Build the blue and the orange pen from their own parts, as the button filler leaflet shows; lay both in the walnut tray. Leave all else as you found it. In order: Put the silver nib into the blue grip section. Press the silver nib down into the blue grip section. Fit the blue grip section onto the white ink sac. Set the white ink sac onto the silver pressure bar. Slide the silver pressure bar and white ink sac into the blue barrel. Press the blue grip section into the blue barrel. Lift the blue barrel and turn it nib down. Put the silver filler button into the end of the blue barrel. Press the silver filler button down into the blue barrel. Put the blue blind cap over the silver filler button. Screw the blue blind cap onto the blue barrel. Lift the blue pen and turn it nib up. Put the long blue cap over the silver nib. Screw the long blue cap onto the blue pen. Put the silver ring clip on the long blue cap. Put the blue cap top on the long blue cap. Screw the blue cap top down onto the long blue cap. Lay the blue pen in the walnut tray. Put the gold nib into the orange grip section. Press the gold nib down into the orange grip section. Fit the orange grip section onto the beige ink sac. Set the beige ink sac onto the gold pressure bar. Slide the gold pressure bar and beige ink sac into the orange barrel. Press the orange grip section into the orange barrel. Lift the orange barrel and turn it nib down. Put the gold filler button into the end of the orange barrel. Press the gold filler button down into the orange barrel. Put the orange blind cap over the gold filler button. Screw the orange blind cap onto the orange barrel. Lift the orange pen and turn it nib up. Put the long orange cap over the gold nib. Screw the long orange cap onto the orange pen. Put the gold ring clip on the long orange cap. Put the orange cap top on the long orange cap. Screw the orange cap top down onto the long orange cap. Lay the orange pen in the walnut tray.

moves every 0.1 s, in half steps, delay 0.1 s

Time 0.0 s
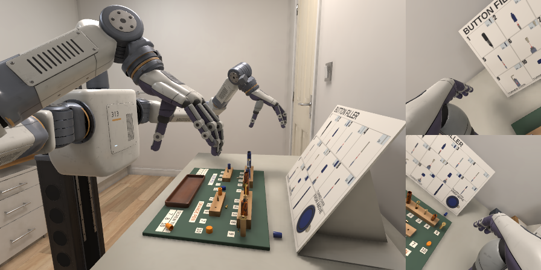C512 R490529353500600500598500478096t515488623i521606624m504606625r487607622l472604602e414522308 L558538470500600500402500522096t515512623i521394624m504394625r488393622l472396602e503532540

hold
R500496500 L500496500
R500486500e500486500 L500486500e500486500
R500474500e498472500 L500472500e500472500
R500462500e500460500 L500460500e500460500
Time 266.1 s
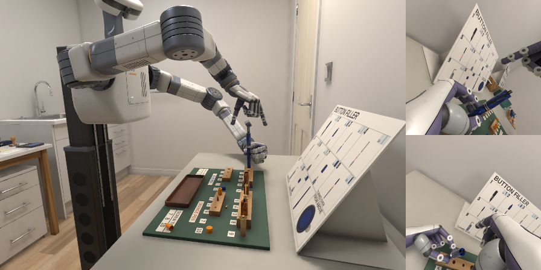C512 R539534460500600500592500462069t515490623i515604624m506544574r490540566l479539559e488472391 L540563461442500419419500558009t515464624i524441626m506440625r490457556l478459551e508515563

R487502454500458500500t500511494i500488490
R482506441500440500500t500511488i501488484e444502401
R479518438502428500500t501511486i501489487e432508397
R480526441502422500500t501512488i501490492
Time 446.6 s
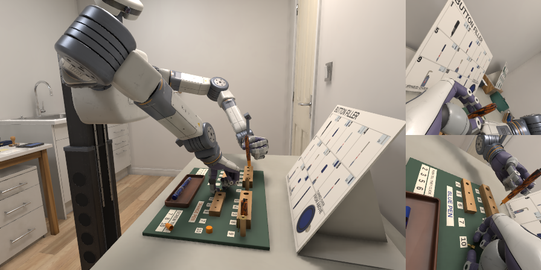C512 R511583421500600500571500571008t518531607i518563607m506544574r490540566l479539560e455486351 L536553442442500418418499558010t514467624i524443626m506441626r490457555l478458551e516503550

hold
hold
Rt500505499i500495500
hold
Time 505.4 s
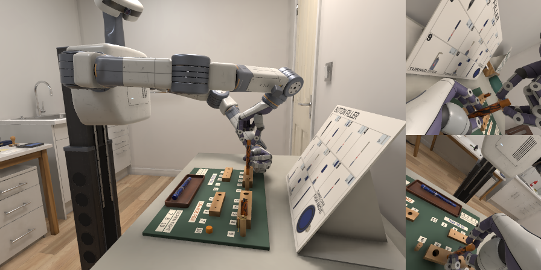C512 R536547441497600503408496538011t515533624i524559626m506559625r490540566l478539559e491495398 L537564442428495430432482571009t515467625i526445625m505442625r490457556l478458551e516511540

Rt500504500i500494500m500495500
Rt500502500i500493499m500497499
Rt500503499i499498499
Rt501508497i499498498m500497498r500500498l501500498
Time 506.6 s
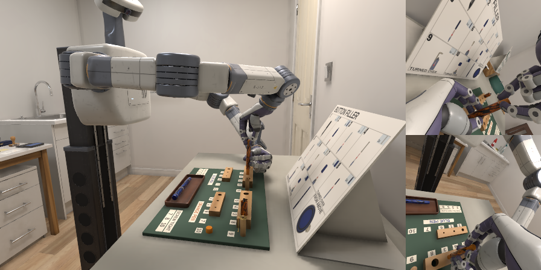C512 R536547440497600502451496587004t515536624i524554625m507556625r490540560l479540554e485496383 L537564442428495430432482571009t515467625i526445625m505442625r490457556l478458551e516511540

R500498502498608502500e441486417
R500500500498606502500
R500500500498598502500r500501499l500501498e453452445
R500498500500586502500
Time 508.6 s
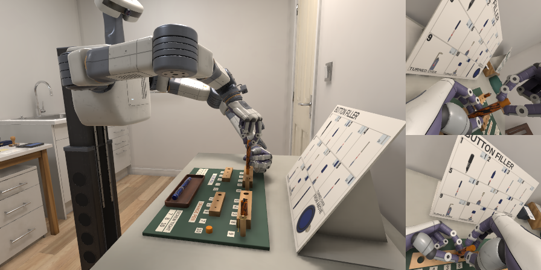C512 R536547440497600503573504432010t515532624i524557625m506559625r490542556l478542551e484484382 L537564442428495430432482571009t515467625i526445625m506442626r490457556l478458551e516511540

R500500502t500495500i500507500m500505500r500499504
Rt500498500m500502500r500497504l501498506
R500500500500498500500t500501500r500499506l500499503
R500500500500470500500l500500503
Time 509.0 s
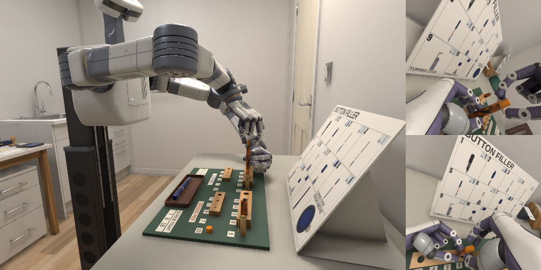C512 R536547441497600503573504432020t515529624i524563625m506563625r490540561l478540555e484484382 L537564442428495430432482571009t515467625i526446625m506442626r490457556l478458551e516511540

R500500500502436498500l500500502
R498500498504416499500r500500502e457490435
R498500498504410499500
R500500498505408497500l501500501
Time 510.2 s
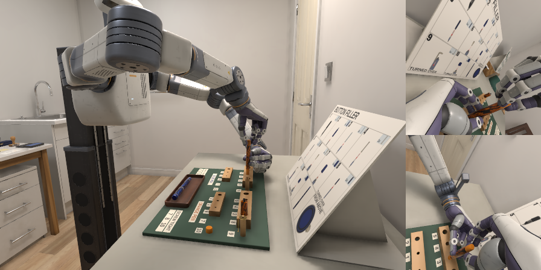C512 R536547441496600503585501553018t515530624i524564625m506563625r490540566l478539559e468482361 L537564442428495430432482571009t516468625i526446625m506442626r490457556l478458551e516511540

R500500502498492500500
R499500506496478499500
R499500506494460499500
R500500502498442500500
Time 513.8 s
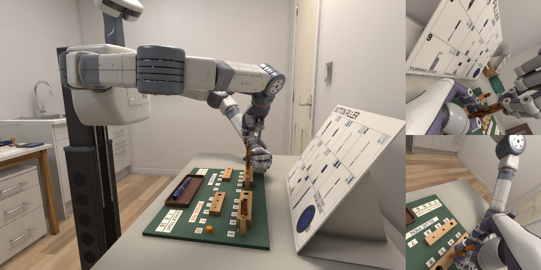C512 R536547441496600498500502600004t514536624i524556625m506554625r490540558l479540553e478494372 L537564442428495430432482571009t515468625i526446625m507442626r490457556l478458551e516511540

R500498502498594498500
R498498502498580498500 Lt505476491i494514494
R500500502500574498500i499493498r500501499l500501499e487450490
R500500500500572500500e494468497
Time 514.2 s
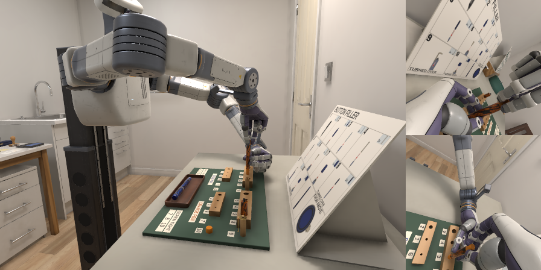C512 R536547441497600498561503580004t515536624i524556625m506554625r490541557l478541552e470484363 L537564442428495430432482571009t515468625i523445625m507442626r490457556l478458551e516511540

R500498500498572500500e502492502 Li499513495
R500500500496576499500r499501499
R500498502498582500500
R500498502496590499500
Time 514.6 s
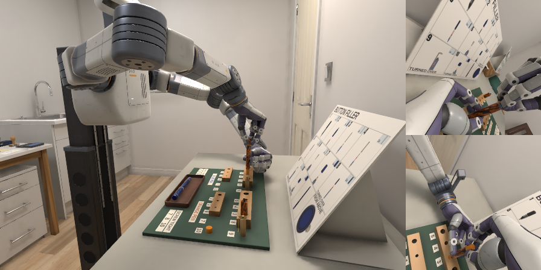C512 R536547441496600499592504538004t515537624i524555626m506554625r490542556l478542551e470480363 L537564442428495430432482571009t515467625i524445625m507442626r490457556l478458551e516511540

R502500502496600499500e545492553
R502500502496604499500
R502498500494606499500
R500498500494606499500t502509498i498494498m500497499e553508582
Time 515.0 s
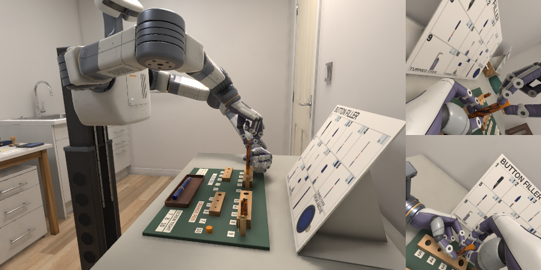C512 R536547441497600500595503468004t515537624i524556626m506554625r490542556l478542551e478480373 L537564442428495430432482571009t515467625i524445625m507442626r490457556l478458551e516511540

R500498500496574499500t501504499i499498499m500499499
R498500502498532502500t500499500i500501500m500501500
Rt500497500i500503500m500503500
Rt500496500i500504500m500504500
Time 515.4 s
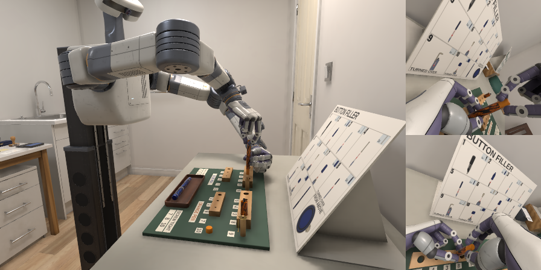C512 R536547442497600500573502432007t514535624i524557626m506556625r490542556l478542551e485481384 L537564442428495430432482571009t516467625i524445626m507442626r490457556l478458551e516511540

Rt501494500i500507500m500507500r500500503l500499503
Rt501497500m500508500r500499504
Ri500503500r500498507l501498506
Rm500501500
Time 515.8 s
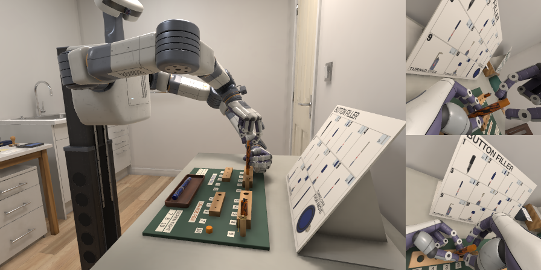C512 R536547442497600500573502432019t515530624i524564626m506564625r490542559l478541554e485481384 L537564442428495430432482571009t516467625i524445626m507442626r490457556l478458551e516511540

R500500498500472500500r500500504l500500503
R500500498502436500500r500500502l500500502
R498500498504414501500r500500502e459488435
R498500498504410501500
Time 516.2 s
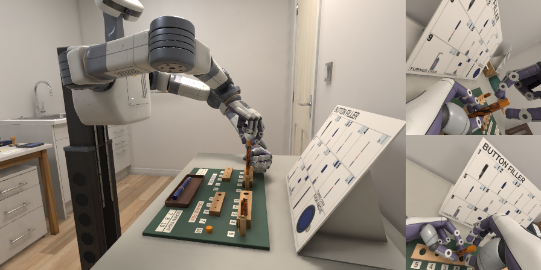C512 R536547441496600499593503464019t515530624i524564626m506564625r490541564l478539558e480480376 L537564442428495430432482571009t516467625i524445626m507442626r490457556l478458551e516511540

R500498500504408501500r500500502l501500501
R500500502504408501500
R500500500504412501500e462500456
R500500498504414501500
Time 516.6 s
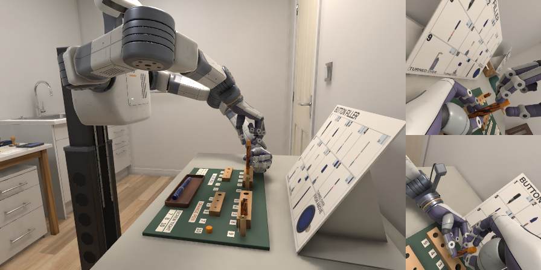C512 R536547442496600499598504521019t515530624i524564626m506564625r490541566l479539559e473480367 L537564442428495430432482571009t516467625i524445626m507442626r490457556l478458551e516511540

R502498500504438499500
hold
R500498500502494500500
R500500500 Lt503477492i497514494
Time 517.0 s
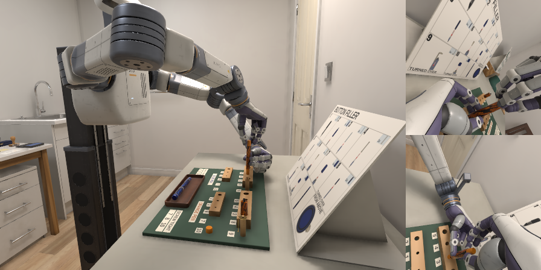C512 R536547441497600499584503553019t515530624i524564626m506564625r490541566l479539559e469481363 L537564442428495430432482571009t516467625i524445626m507442626r490457556l478458551e516511540

hold
hold
R500502498502490500500
R499502494508476501500
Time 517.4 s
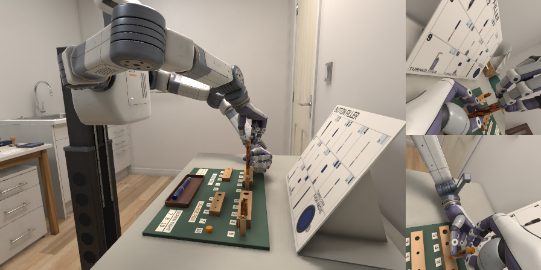C512 R536547441497600500584503554019t515530624i524564626m506564625r490541566l479539559e469481362 L537564442428495430432482571009t515467625i525445626m507442626r490457556l478458551e516511540

R501500492508456501500
R501500494506440499500
R502498500505430497500
R500500502503422496500
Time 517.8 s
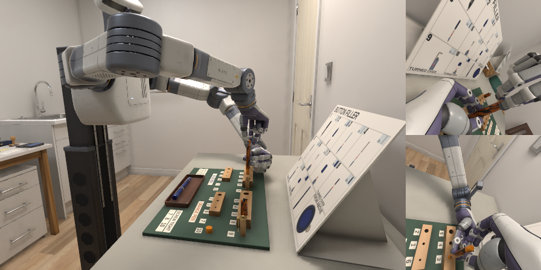C512 R536547440496600503555500583019t515530624i524564626m506564625r490541566l479539559e468487361 L537564442428495430432482571009t515467625i525445626m507442626r490457556l478458551e516511540

R500500502503412496500
R500502500502406498500
R500502500505396497500
R500500500505390497500
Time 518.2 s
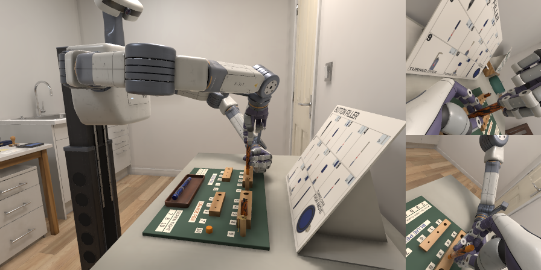C512 R536547440496600503501498600019t515530624i524564626m506564625r490541566l479539559e473494367 L537564442428495430432482571009t515467625i525445626m507442626r490457556l478458551e516511540

R500500502503386496500e563500596
R500500502503386496500
R502498500503386496500
R502498500503400496500e541486597
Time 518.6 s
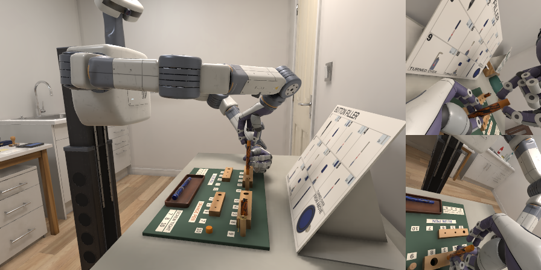C512 R536547441496600504421495561019t515530624i524564626m506564625r490541566l479539559e488496391 L537564442428495430432482571009t515467625i525445626m507442626r490457556l478458551e516511540

R500498500500440498500
hold
R501502496
Rt500505500i500493499m500496500
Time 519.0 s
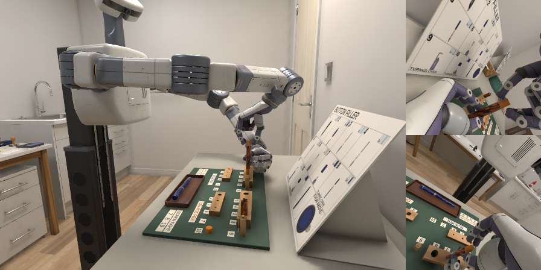C512 R536546441496600504408495538019t515530624i524564626m506564625r490541566l479539559e491495398 L537564442428495430432482571009t515467625i525445626m507442626r490457556l478458551e516511540

R502500500498500500500
Ri500494500m500495500
R500500500t500504500i500496500m500495500
Rt499500500i499501500m500495500
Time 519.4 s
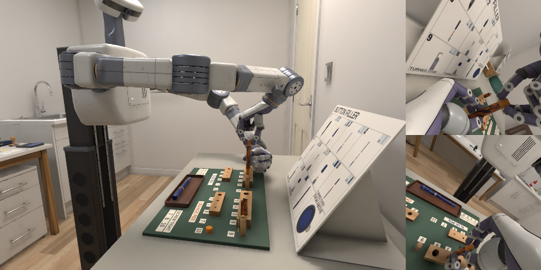C512 R536546441496600503408495539009t515534624i524558626m506559625r490541566l479539559e491495398 L537564442428495430432482571009t515467625i525445626m507442626r490457556l478458551e516511540

Rt500499500m500495500
Rm500495500
Rt501508498i500495499m500498499r500500499
Rt501515496i499492498m500497497r500500497l500500497
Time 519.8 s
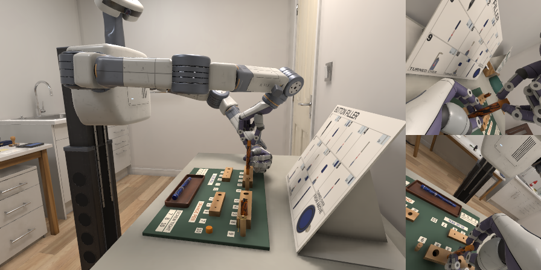C512 R536547441496600503408495539008t515534625i523559625m506554626r490541566l479539559e491495398 L537564442428495430432482571009t515467625i525445626m507442626r490457556l478458551e516511540

Rt501512497i499494499m500498498
R500500500500512500500t501512496i499494498m500496497r500500497l501500497
R500502500498552500500t501513495i499492497m500494497r500500497l501501498
R500502500496590501500l501501498e464510414
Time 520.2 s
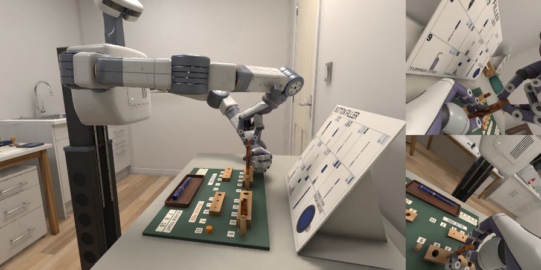C512 R536547441497600503411496546004t515537624i524557626m506555625r490541563l479540556e491495397 L537564442428495430432482571009t515467625i525445625m507442626r490457556l478458551e516511540

R498500498497608504500t502514495i498492497m499494497r500500497l500500498
R498498498497610504500t503516494i497491496m499493496l500500498e444504397
R498498500497610504500t504518493i497490496m499492496r500501497l500500498e439494402
R500500500498610502500l500501498
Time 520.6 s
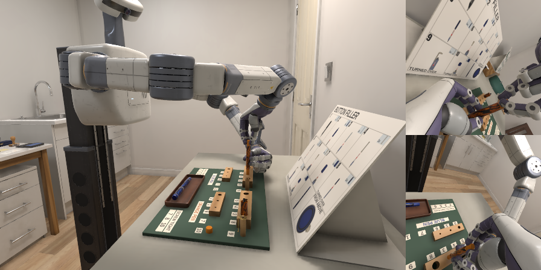C512 R536547440496600502467497594003t514538624i524556625m506555624r490540560l479540554e482497379 L537564442428495430432482571009t515467625i525445625m507442626r490457556l478458551e516511540

R500500500498606502500t505518493r500501497l500501498e442472425
R500498500498598502500r500501498e455448445
R500498502500588502500
R500498502500578502500
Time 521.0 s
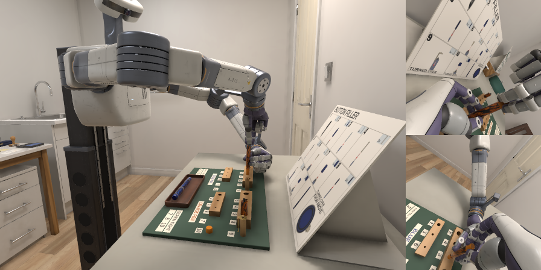C512 R536547440496600502539500592002t514538623i524556625m506554624r490542557l478541551e471490364 L537564442428495430432482571009t515467625i525445625m507442626r490457556l478458551e516511540

R500500502498572502500i497489496r500501499
R500500500498572502500
R498500500498570502500e502492502
R500500500498568502500e506532503 Lt505477492i496514494m499510495
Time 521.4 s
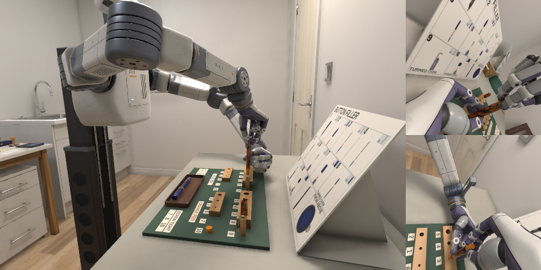C512 R536547441496600503580501560002t514538624i523557626m506554624r490543556l478541551e468480361 L537564442428495430432482571009t515467625i525445625m507442626r490457556l478458551e516511540

R502500500498580502500e517560510
R502500500497596504500
R502498500498582502500
R502498502498542500500
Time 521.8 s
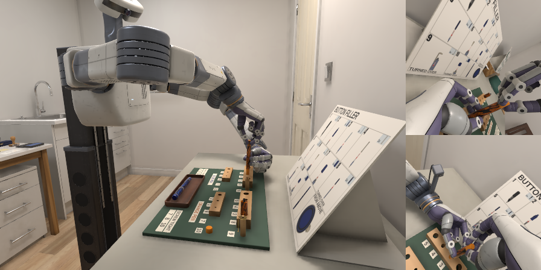C512 R536547440496600504600504505002t514538624i523557625m505554624r490543556l478541551e471488364 L537564442428495430432482571009t515467625i524445626m507442626r490457556l478458551e516511540

hold
hold
hold
R500500500
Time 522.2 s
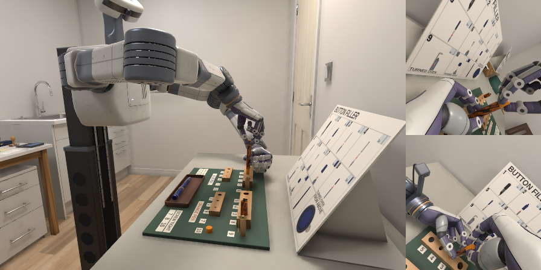C512 R536547441497600503600503494002t513538623i523556625m505554624r490543556l478541551e474489366 L537564442428495430432482571009t516467625i524445626m507442626r490457556l478458551e516511540

R500500502500508502500t507518493i498488495m500493497l500501500
R500500500498542502500
R500500500497576504500
R500500502495594503500
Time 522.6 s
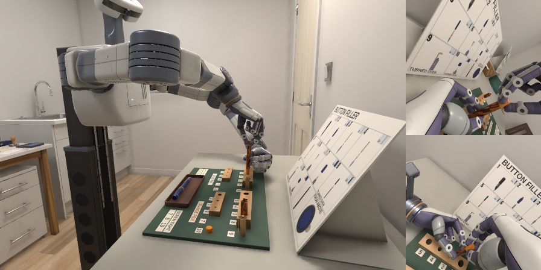C512 R536547440496600504594505468002t513538623i524555625m506555625r490543556l478542551e478489372 L537564442428495431432482571009t516467625i524445626m507442626r490457556l478458551e516511540

R500500502495590503500
R500500500496556501500
Rt511518494m500491496
hold
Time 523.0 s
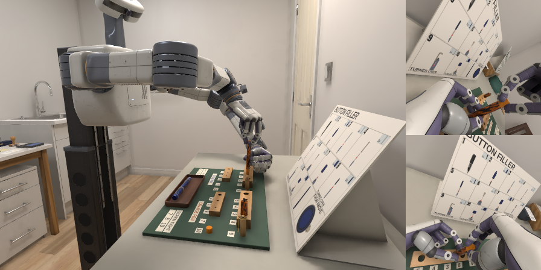C512 R536547441497600503573505432002t511538623i524554625m506556625r490543556l478542551e484491381 L537564442428495431432482571009t516467625i524444626m507441626r490457556l478458551e516511540

R500498500
hold
Rt511519493m499489495
R500500500 Lt503478492
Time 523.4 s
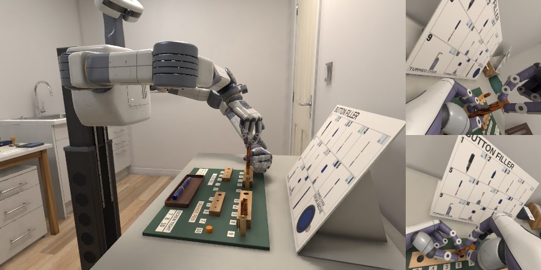C512 R536547441496600503573505432003t515538624i524554624m506556626r490543556l478542551e484491381 L537564442428495431432482571009t516467625i524444626m507441626r490457556l478458551e516511540

hold
R500500500500504500500t506518492i498491496
R500500500500528500500e510496518
R500500500500550502500e522480542
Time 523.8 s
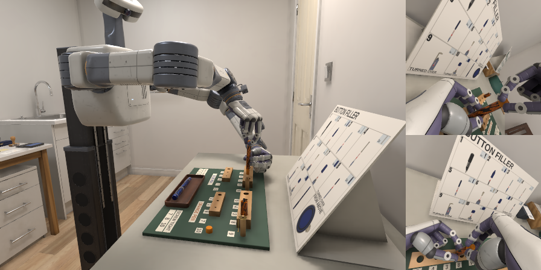C512 R536547440496600503571505430002t516538624i524554624m505556625r490543556l478542551e484491381 L537564442428495431432482571009t516467625i524444626m507441626r490457556l478458551e516511540

R502500502498542502500
Rt502518493i498493497m501491495
R500498500
hold
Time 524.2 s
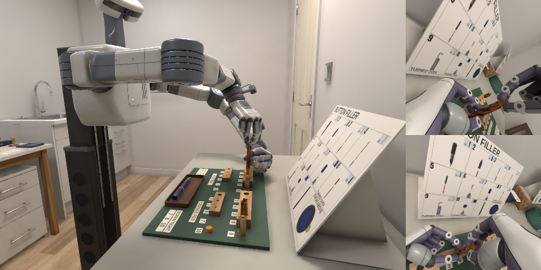C512 R536547441496600503553504415001t513539623i524554624m506557626r490543556l478542551e487489387 L537564442428495430432482571009t516466624i524444626m507441626r490457556l478458551e516511540

hold
hold
Lt502481494i497514494m499510495
Rt503512495i498496498m500493496r500500502l501499501 Lt502484495i497513495m499508496
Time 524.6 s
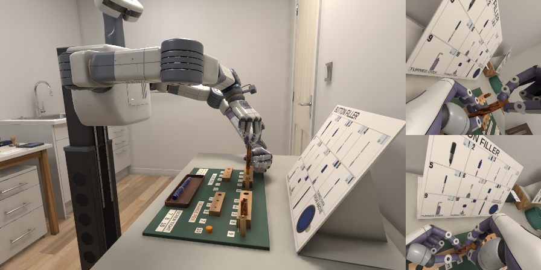C512 R536547441496600503553504415001t513539623i525554624m506557626r490543556l478542551e487489387 L537564442428495430432482571009t516466624i524444626m507441626r490457556l478458551e516511540

Rt502501499i499503500m500500498r500497503l501499503 Lt501485495i497512495m500507496
Rt502492501i500508501m500505500r500498506l501497506 Lt501487496i497511496m500506497
Rt502491501i500508501m500506500l501498506 Li497510496
Rt502492501i499507500r500500503 Lt501488496i498509496m499505497
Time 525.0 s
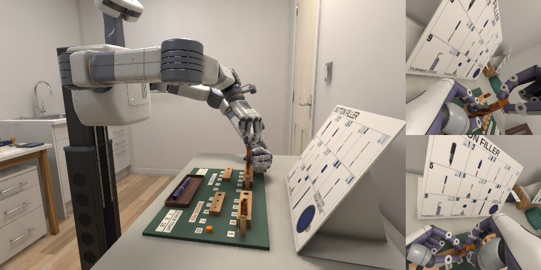C512 R536547441496600503553504415010t514535624i524559625m506560625r490540561l479540555e487489387 L537564442428495430432482571010t515467625i524444626m507441626r490457556l478458551e516511540

Rt500496501i499503500r500500502l500500503 Lt502488497m499505498
Rt500499500r500500502 Li499508497
R500502500500496500500t500501500i500499500r500500502 Lt502488497
R500502500502462498500i500499500r500500502e486488470 Li498507498
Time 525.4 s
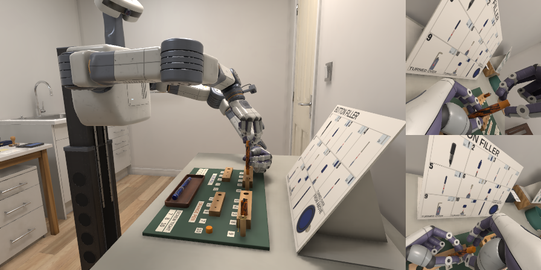C512 R536547441496600503554504416019t515530624i524564625m506564625r490541564l479539559e487489387 L537564442428495430432482571010t515468625i524445625m507442626r490457556l478458551e516511540

R500500500504420499500r500500502
R498498498505396497500e451484416 Lm500504498
R498500498505392497500 Li499507497
R498500500505390497500m500499500e441496421
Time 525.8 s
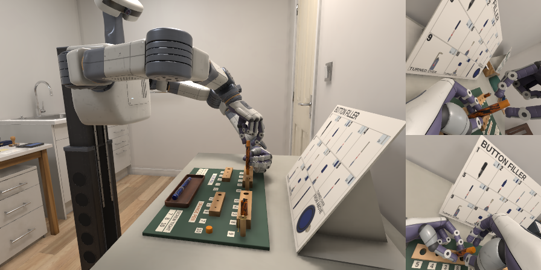C512 R536547441496600503590505457019t515530624i524563625m506564625r490541566l479539559e481486377 L537564442428495430432482571010t515468625i523444626m507442625r490457556l478458551e516511540

R500500502505390497500
R500498500505398495500e451494446 Le502500500
R500500500505408497500e465486465
R502498498505428497500
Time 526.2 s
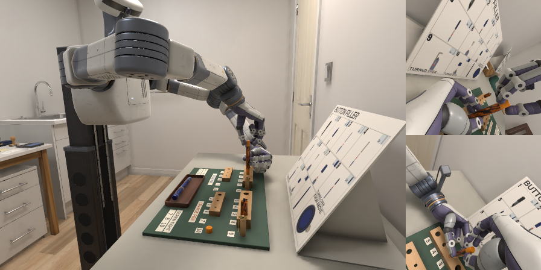C512 R536547441496600502595503531018t515530624i524563625m506563625r490541566l479539559e471486363 L537564442428495430432482571010t515468625i524445625m507441625r490457556l478458551e516511540

R504496501505460497500
hold
hold
hold
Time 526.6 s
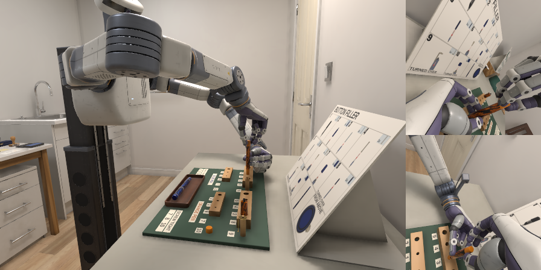C512 R536547441497600503584501554018t515530624i524563625m506563625r490541566l479539559e468485361 L537564442428495430432482571010t515468625i524445625m507442625r490457556l478458551e516511540

R498500500500500498500
R496500501499500496500t500505500i500496500m500495500
hold
Rt500505500i500495500m500495500
Rt500505500i500495500m500495500
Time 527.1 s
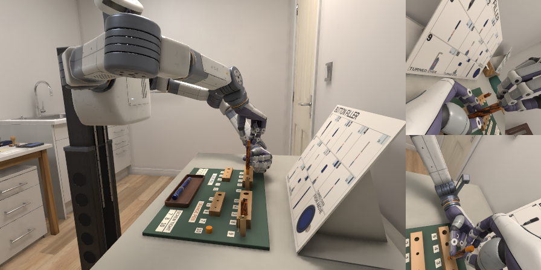C512 R536547441499600502584500554012t515533624i524560625m506559625r490541566l479539559e467485360 L537564442428495430432482571010t515468625i524445625m507441625r490457556l478458551e516511540

Rt500499500i500495500m500495500
Rt500499500i500495500m500499500
Rt500505499i500499500m500499499
Rt501511497i499499499m500498498r500500498l500500499
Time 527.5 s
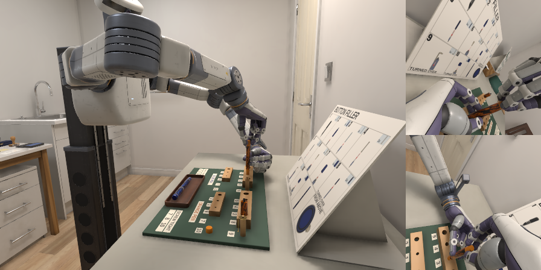C512 R536546441499600502584500554008t515533625i524555626m506555626r490541566l479539559e467485360 L537564442428495430432482571010t515468625i524445625m507441625r490457556l478458551e516511540

Rt501514496i499498498m500496498r500500497l500500497
Rt501510497l501500497
Ri499495498r500500497
Rt500508498r500500497l501501498
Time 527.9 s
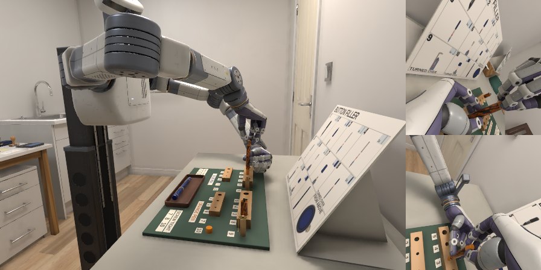C512 R535547441499600502584500554005t515537624i524557625m506556625r490540563l479539557e467485360 L537564442428495430432482571010t515468625i524445625m507441625r490457556l478458551e516511540

Rl500500498
Rr500500497l500500498
Ri499496499l500500498
Rr500500497l500501498 Lt502491498i499505499m499503499
Lt501497500i500502500m500501500
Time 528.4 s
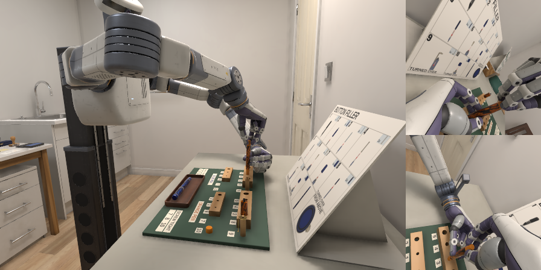C512 R535547441499600502584500554005t515537625i524557625m506556625r491540559l479540553e467485360 L537564442428495430432482571010t515468625i524445625m507441625r490457556l478458551e516511540

Lt500501500i500499500m500499500
Rr499501499l500501499 Lt500503500i500497500m500497500
Lt500505499i500495499m500495499
Lt500510499i501486499m500490499r500502504l500501503
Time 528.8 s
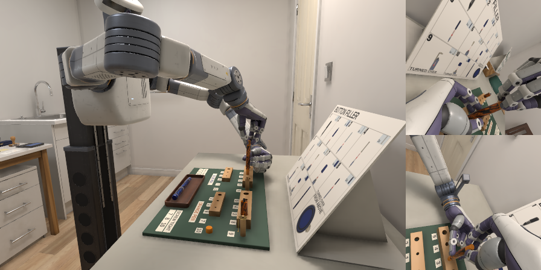C512 R535546441499600502584500554005t515537625i524557626m506556625r490541557l479541552e467485360 L537564442428495430432482571015t514470625i524442626m507439626r490457556l478458551e516511540

Rt501508497r500502499 Lt500506500i500489500m500492500r500501504
Lt500503500r500502507l501502506
Lt501499500r500500504l500501503
Lr500500504
